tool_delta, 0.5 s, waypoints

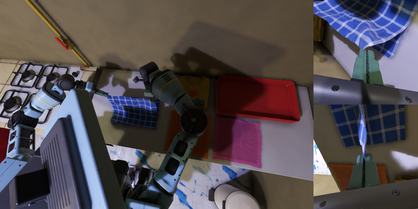R -105 756 311, -4 95 -32, 15 32 93, 2. L -392 756 364, 70 71 -5, -71 70 4, 2. Base. Camera 898, -10 93 35, 99 11 0

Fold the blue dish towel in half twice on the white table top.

R500545541510500500501 L471535538500500500501 B500500500
